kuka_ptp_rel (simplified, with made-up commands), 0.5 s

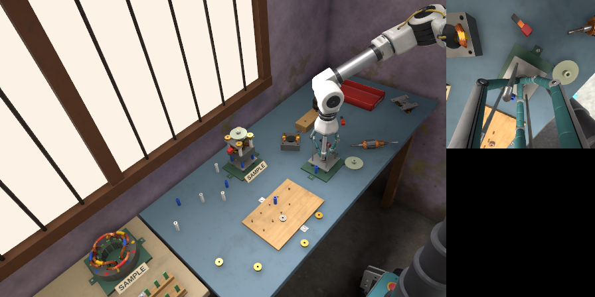R joints 78 34 -109 86 -100 63 54, 500 -116 52, 1 1 -100, -100 -2 -1, 0, tips 0 -7 197, 4 1 196, -4 1 196. Torso joints 498. Base. Camera 4 688 1004, 61 -42 -68, -67 -73 -15

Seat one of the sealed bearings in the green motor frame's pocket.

PTP_REL {A1 1.30, A2 0.71, A3 0.41, A4 1.62, A5 0.46, A6 1.26, A7 0.46}
SET_thumb({thumb_x 0.0, thumb_y -13.5, thumb_z 2.7})
SET_index({index_x 13.9, index_y 7.7, index_z 4.6})
SET_middle({middle_x -14.9, middle_y 8.0, middle_z 4.6})
